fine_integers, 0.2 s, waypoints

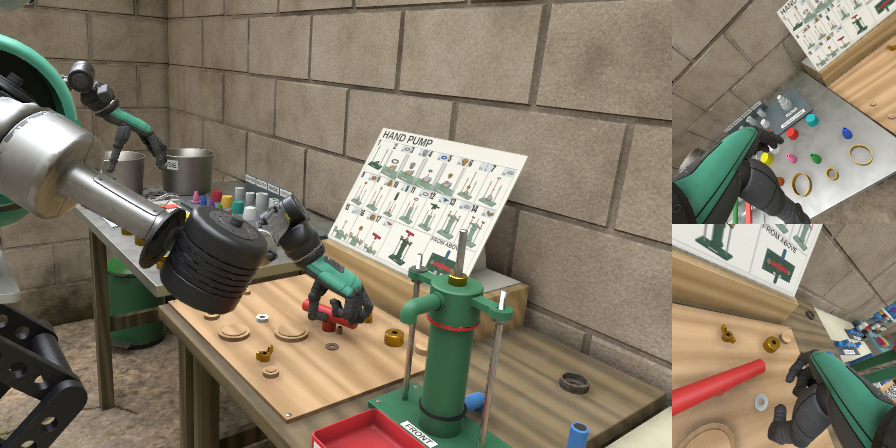R 547 -226 49, -2 -1 -100, 76 -65 -1, 20, tips 17 22 106, 17 71 107, 6 43 74, -10 40 66, -21 39 59. L 384 349 241, 0 0 -100, -100 0 0, 96, tips 15 12 123, 21 -106 124, 4 -106 125, -12 -107 122, -28 -104 102. Camera -24 -956 501, 58 77 -27, 81 -59 6
54692,-22635,4911,28495,13213,-325,1991,1696,2246,10596,1682,7133,10748,619,4340,7405,-1033,4019,6568,-2130,3919,5947,38389,34861,24121,22219,-22204,-9,9600,1512,1201,12309,2108,-10568,12423,401,-10622,12529,-1250,-10689,12155,-2811,-10440,10220

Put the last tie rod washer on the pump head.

54690,-21711,2061,28376,13369,-207,2000,1688,2228,10595,1685,7139,10744,620,4344,7345,-1041,4012,6575,-2092,3917,5939,38398,34865,24156,22226,-22194,-8,9600,1512,1201,12309,2108,-10568,12423,401,-10622,12529,-1250,-10689,12155,-2811,-10440,10220
